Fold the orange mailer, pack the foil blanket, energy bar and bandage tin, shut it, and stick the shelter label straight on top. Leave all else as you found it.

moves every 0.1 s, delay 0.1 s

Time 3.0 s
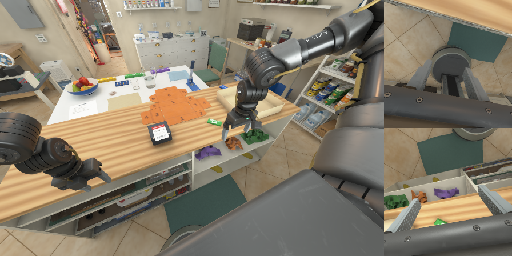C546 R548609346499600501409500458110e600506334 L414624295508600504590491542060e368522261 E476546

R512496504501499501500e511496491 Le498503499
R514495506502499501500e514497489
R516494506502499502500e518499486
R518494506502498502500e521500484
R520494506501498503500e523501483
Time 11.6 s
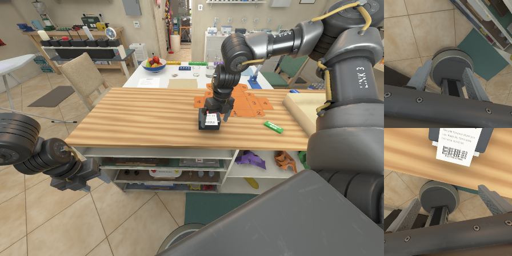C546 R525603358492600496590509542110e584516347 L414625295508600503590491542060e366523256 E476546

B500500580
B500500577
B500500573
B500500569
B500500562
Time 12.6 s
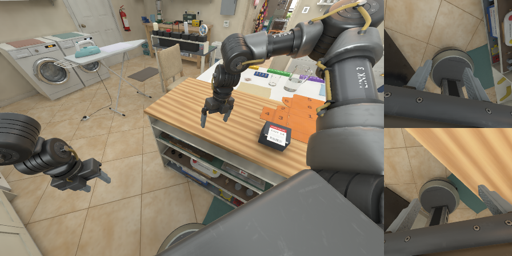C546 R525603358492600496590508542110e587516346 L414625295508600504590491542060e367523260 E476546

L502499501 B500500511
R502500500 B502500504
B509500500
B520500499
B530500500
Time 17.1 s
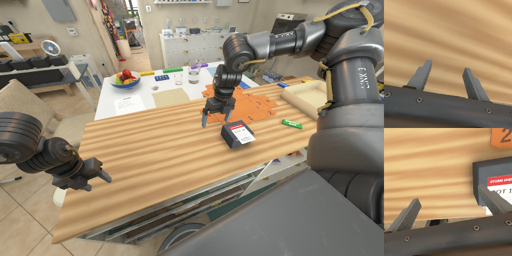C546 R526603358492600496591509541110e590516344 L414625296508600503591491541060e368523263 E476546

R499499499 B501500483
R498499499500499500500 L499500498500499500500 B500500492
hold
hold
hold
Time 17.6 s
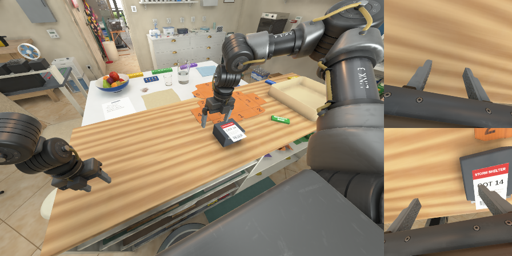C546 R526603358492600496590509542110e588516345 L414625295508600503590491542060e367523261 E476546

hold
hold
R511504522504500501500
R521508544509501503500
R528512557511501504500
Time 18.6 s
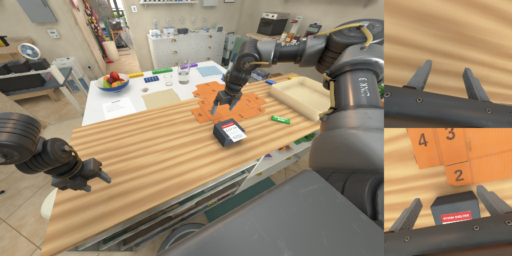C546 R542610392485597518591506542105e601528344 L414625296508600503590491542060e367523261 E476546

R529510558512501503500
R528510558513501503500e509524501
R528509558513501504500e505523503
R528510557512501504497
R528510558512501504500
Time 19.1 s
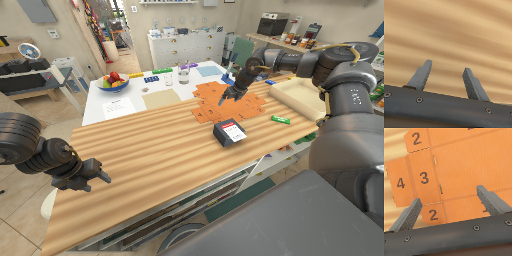C546 R557616423479590539591503541105e603538345 L414625295508600503590491542060e367523261 E476546

R527512557512501503496
R527514557513502503500
R526518553512502503500
R519531539509501502500
R511541524506500501500
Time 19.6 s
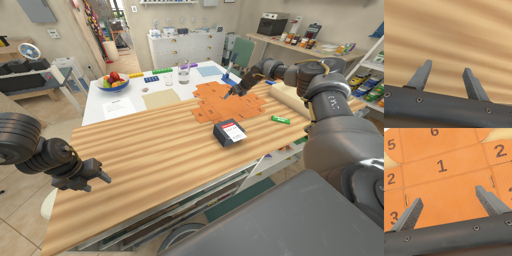C546 R569623448476581553592501540101e594551351 L414625295508600503590491542060e367523261 E476546

R504531510
R501513503
hold
hold
hold
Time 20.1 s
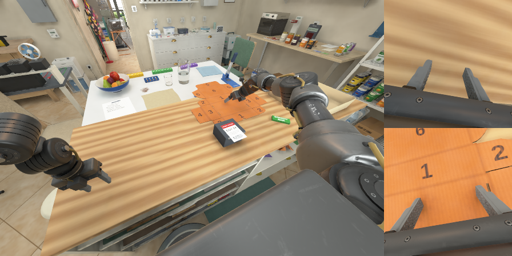C546 R571633452476579556592500540101e591558352 L414625296508600503590491542060e367523261 E476546

R499501501
R499503501
R499505500500500501500
R500506500
R500506500
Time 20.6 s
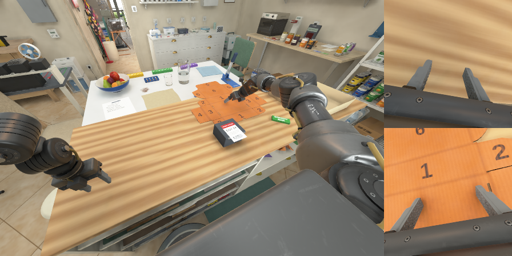C546 R571635452475579556592500540101e591559352 L414625295508600503590491542060e367523261 E476546

R500500500
hold
hold
hold
hold
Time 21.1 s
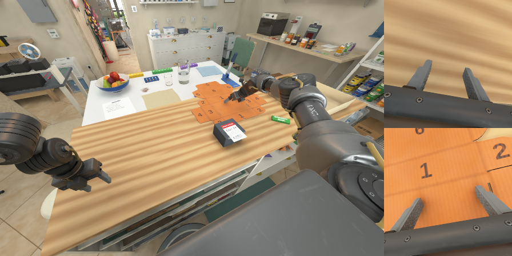C546 R571635452475579556592500540101e591559352 L414625295508600503590491542060e367523261 E476546

hold
R500502499
R499504499
R488504497
R476504495
R467504494
R465504494
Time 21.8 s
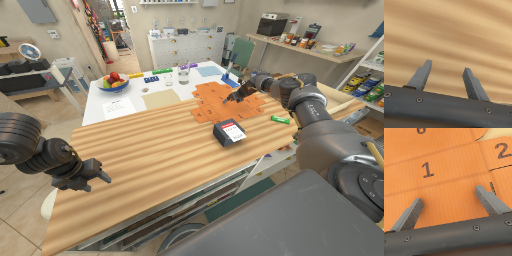C546 R564635451475578557592500540101e590558353 L414625296508600504590491542060e367523262 E476546

R465505494
R465505493
R466505493
R466505491
R468505490
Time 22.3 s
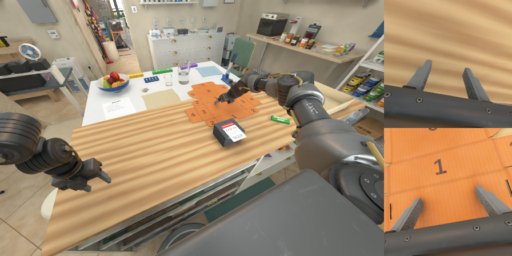C546 R550635448475578557592500539101e587557354 L414625296508600504590491542060e367523262 E476546

R468505489
R467505489499499499500
R467505489
R468505489
R468505488
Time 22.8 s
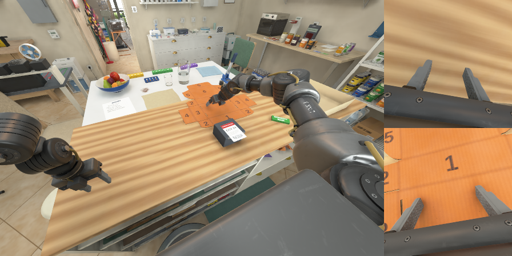C546 R533635442475579557592500540101e583556355 L414625296508600503590491542060e367523261 E476546

R468505488
R468505488e484498504
R467505488e483497504
R467505487
R468505488
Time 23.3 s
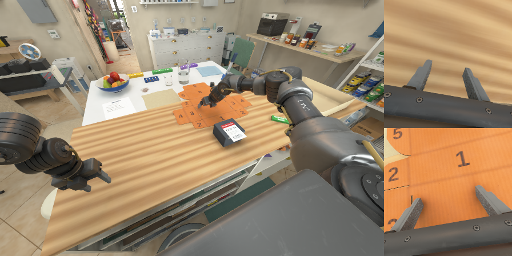C546 R520634436475578557592500540101e576555357 L414624296508600503590491542060e367523261 E476546

R469505487
R469505487
R469505487
R468505487
R470505487
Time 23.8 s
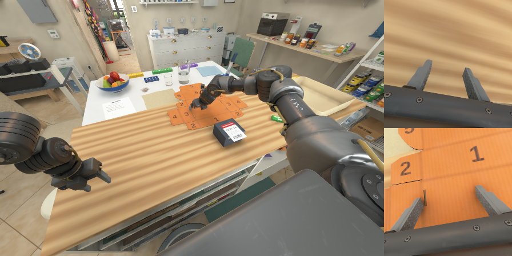C546 R504634429475578557592500540100e568555358 L414624296508600503590491542060e367523261 E476546

R479505491
hold
hold
hold
hold
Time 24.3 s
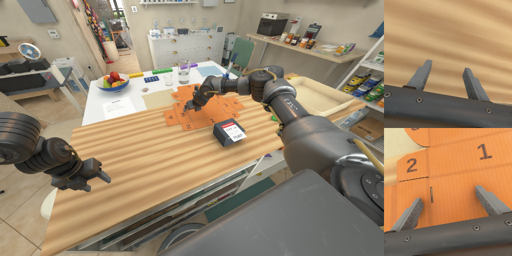C546 R499634427475578557592500540100e565555358 L414624296508600503590491542060e367523261 E476546

R499507500
R497508499
R488508495499499500500
R477508490499498500500
R469509486
R467509486499498499500
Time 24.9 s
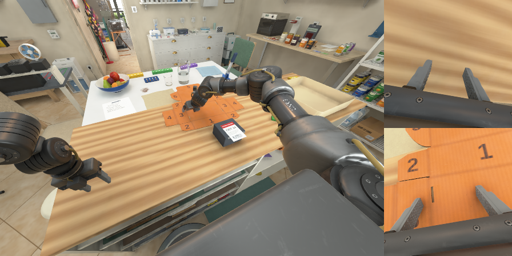C546 R494634425475578557591500540100e560556358 L414624296508600504590492542060e367523261 E476546

R468509486
R468509486499498499500e474501500
R469509486498498499500
R468509485498497499500
R468509486
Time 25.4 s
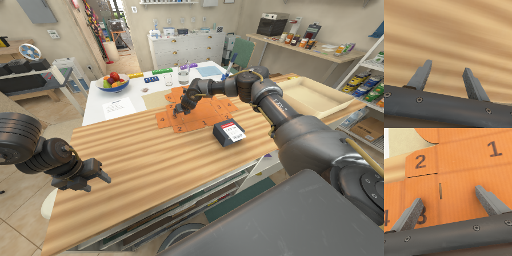C546 R478635418473578556591500542101e549556358 L414625296508600504590492542060e367523262 E476546

R468509486499498499500
R468509486499498499500
R468509486499498499500
R468509487499498499500
R469509486499498499500
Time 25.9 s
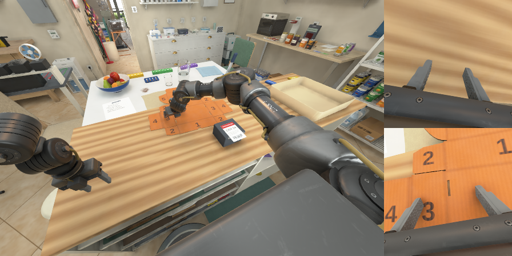C546 R465635412472578556590500544100e538557356 L414625296508600504590492542060e367523262 E476546

R468509485499498499500
R467509485499498499500
R467509485499497499500
R468509485
R468509486499498499500
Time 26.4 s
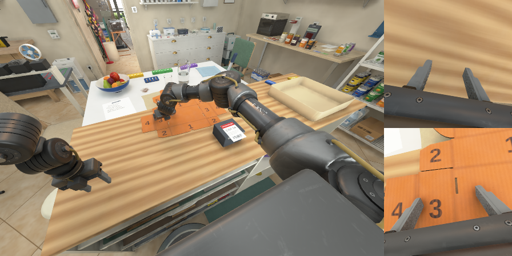C546 R450635405471578555589500547100e526558353 L414625296508600504590492542060e367523262 E476546

R468509486
R468509485499498499500
R468509485499498499500
R468509485499497499500
R470509486
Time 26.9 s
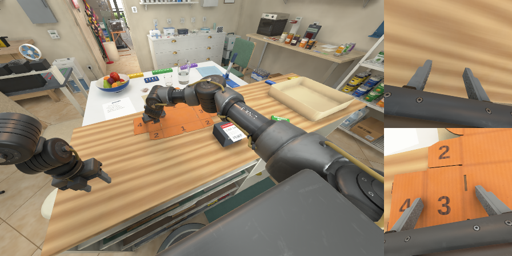C546 R435635398470578555588500548100e513560347 L414624296508600504590492542060e366523262 E476546

R478509490
hold
hold
hold
R492509490
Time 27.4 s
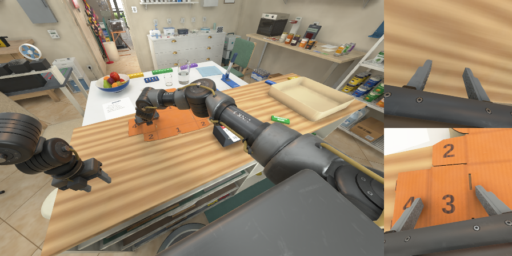C546 R431635396470578555587500549100e508561344 L414625296508600504590492542060e367523262 E476546

R487509480498498499500
R483509472
R483509472498498499500e486500491
R483509471499498499500
R484509471499498499500
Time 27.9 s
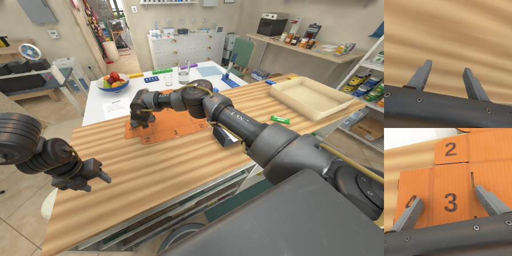C546 R425635387469578554587500550100e504560341 L414625296508600503590492542060e367523261 E476546

R484509471498497499500
R484509471
R483509471
R483509471498498499500
R483509471498497499500
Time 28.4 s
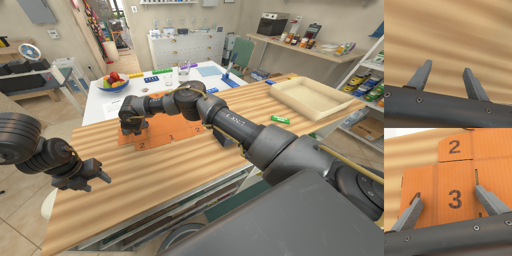C546 R418635374467578554586500551100e498560337 L414624296508600503590492542060e367523261 E476546

R484509471
R483509471
R484509472498498498500
R488509479
hold
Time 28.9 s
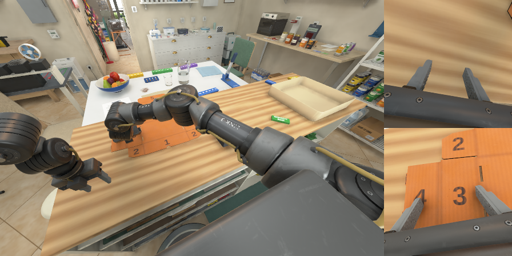C546 R411635363467578553585500553100e492561332 L414624296508600503590492542060e367523262 E476546

hold
hold
R507487499498499499500
R518468501496499498493 L500501504
R537465507493501497500 L506500521500501500500
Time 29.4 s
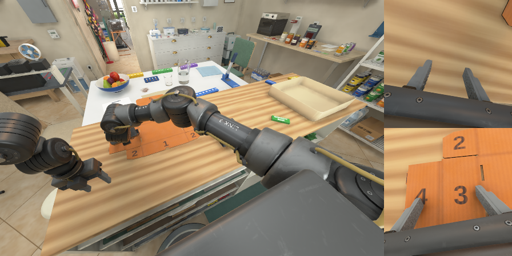C546 R415630362467579551584500554100e496556335 L414625296508600503590491542060e368523261 E476546

R555479507490502496488 L513500540
R566492508488503496500 L517500551500502500500
R568497509487504496495e551481529 L517501555
R566500507487504495500e551478524 L515501554500502500500e534503533
R565501505487503494494e551479520 L514501552
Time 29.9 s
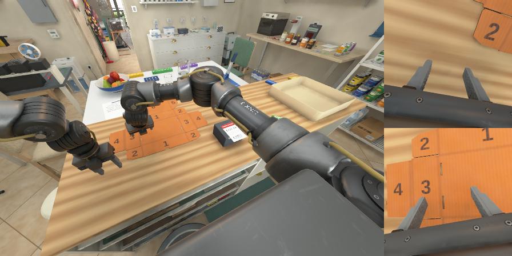C546 R444624365475590536587504549083e519547349 L421624319508600502592491539060e380524276 E476546

R566500505486503495500e554486518 L515500552501501500500
R568502506486503495494e555491515 L515501550501501500500
R567502507487503495500e555489511 L510501533
R566501507487503495495e552487507
R565500505487503495500e550489504 L499500500
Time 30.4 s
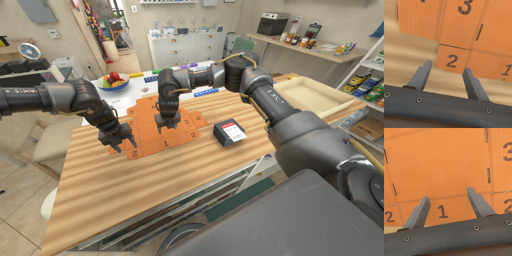C546 R473625368483597519589507544066e545541356 L426625338508600502592491538060e393527286 E476546

R565499504487503495494e549488501 L498500498501500500500
R565500505487503495500e546491499
R562501505487503495500e541493497
R540501503e526499498
R516500501496501498500e510500499
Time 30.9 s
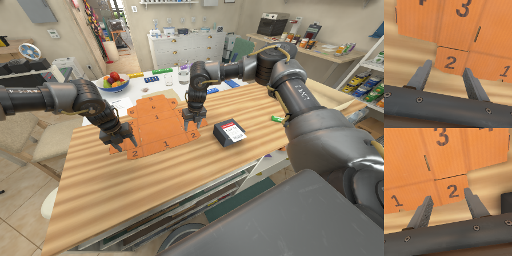C546 R505625371491600498592509538060e567537356 L426625338508600503592491538060e393527287 E476546

R501499499
hold
hold
R498517497501499500500 L502516495
R496531494501498500500 L502530490500499500500
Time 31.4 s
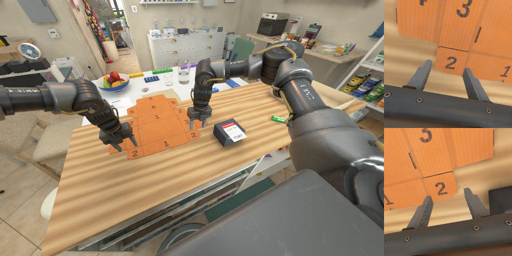C546 R507625371492600496592509537060e567539356 L426625338508600503592491538060e393528287 E476546

R495531494 L501532491
R495519498 L501520498500499500500
R496510498 L504510501
R496505497 L507504501
R495502497 L507502502
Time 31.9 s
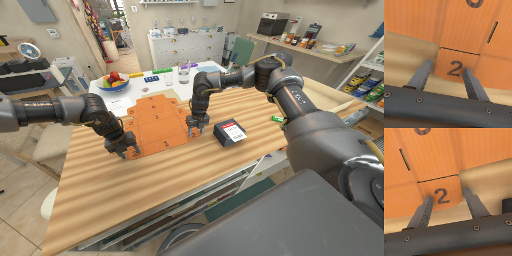C546 R504636369493600497592508539061e564545357 L427636336508600503592492539060e393535289 E476546

R494501497 L505501502
R495498498499500501500 L504498502
R497494499 L503494502
R497489498498500504500 L504488502502500496500
R496484497497500507500 L504484501503500493500
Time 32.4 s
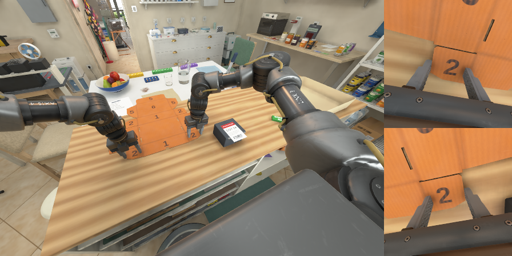C546 R503635369493600497592508539061e564544357 L428635336507600503592492539061e393534288 E476546

R494481497496500510500 L506481501504500490500
R493480497496500512500 L507480502505500489500
R491481497495500513500 L509480503505501488500
R490481496495500513500 L510481504505501487500
R489483495495499512500 L511483505505500487500
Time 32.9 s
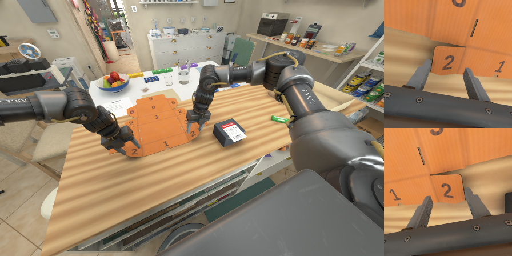C546 R501625368475596490589527537061e574543356 L430625337525596510589473538061e383532282 E476546

R489485496496499511500 L510486505505500489500
R496490499499501509500 L504490502506499493500
R505496502502502507500 L495496498507498497500
R514509505505503505500e525506494 L487508495507498500500e483503485
R517520506506502503500 L483520493506498503500
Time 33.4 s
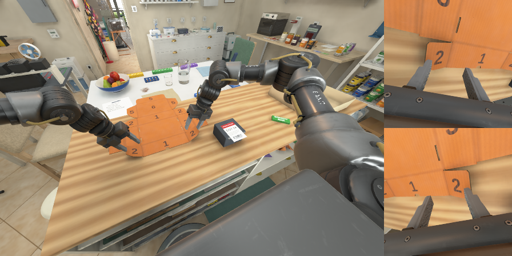C546 R501621368463592490585538536060e584544354 L431621337533592520585462536060e375533274 E476546

R512528504506502501500 L488528494505498503500
R504528502504502501500 L496529498504498502500
R496518499503502503500 L503518502504498500500
R492505498502502506500 L508504504506498498500
R489490497506504510500 L510490506511496497500
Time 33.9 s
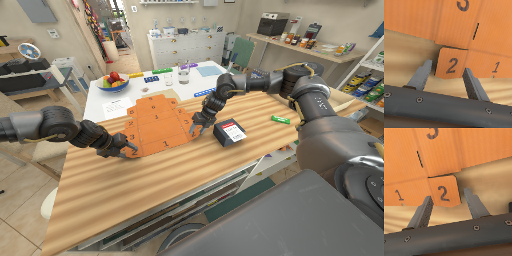C546 R504632369459591498585539536060e589551352 L428632336530591528585461536060e372540273 E476546

R489481498509506513500 L509482507516493497500
R487477498512508515500 L509478507518492498500
R486479497512509514497 L511478507518491498497
R486484491512509512500 L516483503517491499500
R488491487510508510500 L518490499514492500481
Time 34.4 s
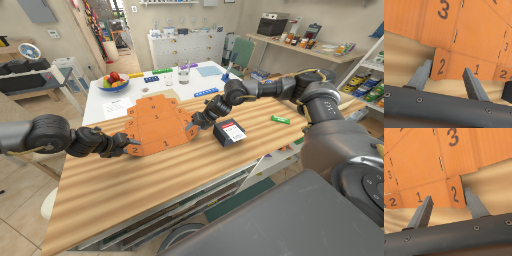C546 R497623367441578521579551533057e598554349 L434623340526577557578448534057e367542269 E476546

R492501492506505507483 L512501500509495500500
R498510501502502503463 L502511503504498500477e501512503
R501515506 L495515504
R503514507500500500480 L492514502500501500482
R506510505 L492510499
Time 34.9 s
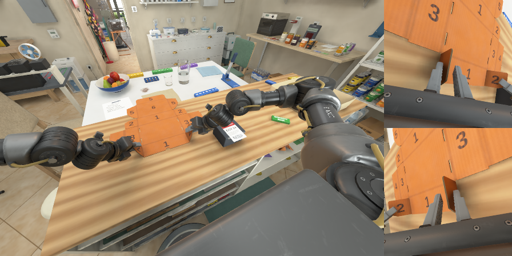C546 R495626366437573528578554532014e600560348 L435626340523573565577446533014e367547269 E476546

R506506503e505502497 L494507498
R504505501e503498499 L496505498
Re501497500
hold
R500499500500500500492 L500499500500500500493
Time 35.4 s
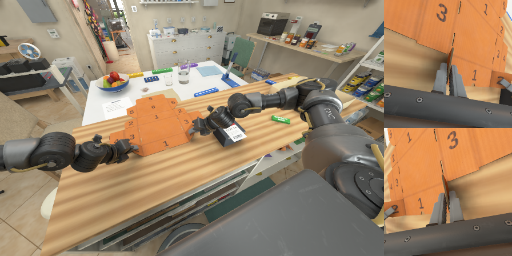C546 R498629367437573528577554533008e602559347 L433628340524573564577446532007e366549267 E476546

hold
hold
hold
hold
hold
R498496502487500496500 L497497502488500494500
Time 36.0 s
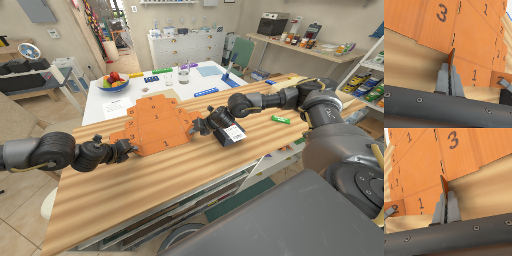C546 R498629368437573528577554533002e602559347 L433628340524573564577445533002e366549268 E476546

R496493502475500492500 L494494501476499488500
R491492493470500490500 L489493490473498486500
R487494480472500491500 L485495476477496488500
R486496470474500492500 L482497469488488496500e490486484
R487497468474501493500 L480498468498480506500e493484487
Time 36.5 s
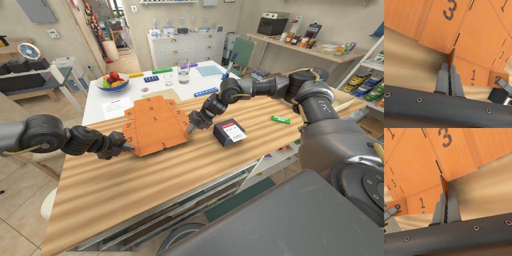C546 R493626362447585494584553510003e589552353 L428625333537585539564447556003e364542263 E476546

R488498470473502493500 L479499472503475513500
R489499476476504493500 L479501477501474513500
R490502484487511491500 L481503482493480506500
R491504492501519488500 L484505485483486496500
R495505498510524484500 L487505487478490489500
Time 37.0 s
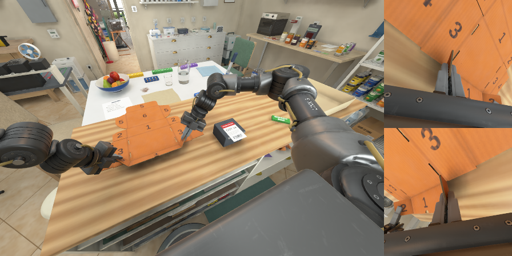C546 R487625351454585473589544488004e578552355 L420625322515588544549454574003e362536260 E476546

R498507501512525482497 L488505489476489487500
R502509503500525484500 L489507491476484486500
R505509503486525489500e486497502 L491508493477480486500
R508509502479527493500e498505500 L494507493480475487500
R509508499479529493500 L496507493481472488500e495509496
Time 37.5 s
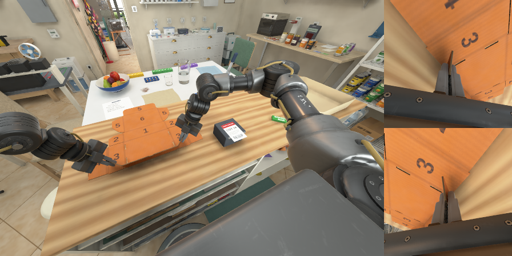C546 R487628351464592485584525452003e572551357 L416628318535592517518475595002e360541258 E476546

R509507496482530493500 L497505491483470490500
R508505495483529492500 L498504492483471492500
R508504494483529491500 L500503491482471494500
R506503494483528489500 L501502492480472495500
R505502496481525486500 L501500495477475496500
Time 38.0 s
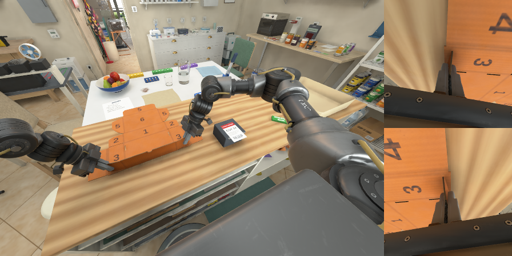C546 R490630349463589474549495413002e576556356 L415630314545589511466505594002e357546254 E476546

R503501498478521483500 L500500497473478495500
R501501500476517481500 L500500500470482495500
R500500502474515480500e457493504 L499500502468485495500e525499535
R499501503473513478500e444485502 L498500504466489495500
R499501504474510479500e435482498 L498500504467491495500
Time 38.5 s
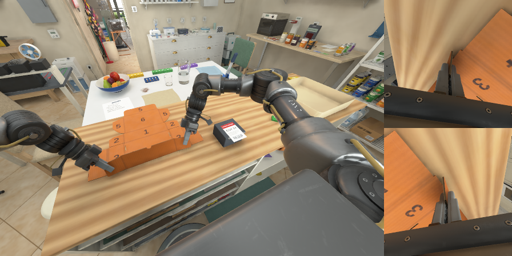C546 R490629348476582448512450414002e559554358 L416629314555582485442550565002e366547268 E476546

R499501505478506481500e431486496 L498501504471494496500
R500502506482504484500e430493489 L498502504476496497500
R499502506485503486500e429500484 L499502504479497497500
R499500506490502490500 L499501504485498499500
hold
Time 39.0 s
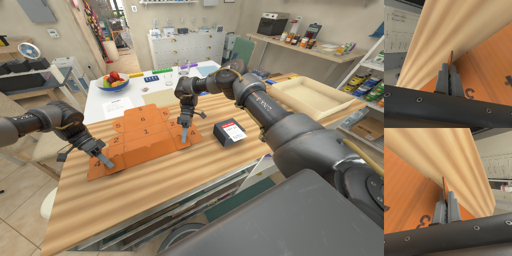C546 R489629350489563423486422439003e527551353 L415629317565563458444578529002e389550289 E476546

L499501499
hold
hold
R504503498505497503500e522495507 L500503495505503502500e479492487
R505503496512496508500e551496514 L500503494514504504500e457490470
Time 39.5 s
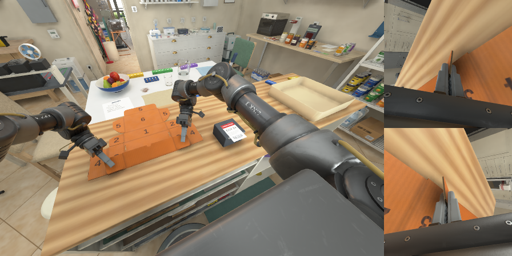C546 R489629351490564424487423437003e529551353 L415629317564564459443576531002e388549288 E476546

R505501495517496511500e566500515 L501502493520505505500e450494461
R505501496522495514500 L501502493525506506500
R505502498525493517500 L500502495529507507500
R504503499527491519500 L500503496531509508500
R504504500527489519500 L499503497531511508500
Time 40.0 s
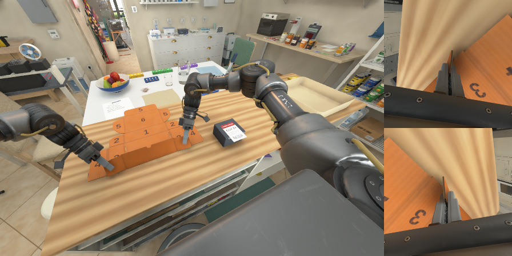C546 R490629349477584450512451413003e560550358 L416629314553583485442549565002e365547267 E476546

R503504502526487518500 L499503499530513508500
R502504503524485517500 L498503500529516508500
R501504505523482515500 L498503502526520508500
R500504507522479513500e518498497 L497502504524523508500
R498503508517478510500e506495498 L497501508518527507500
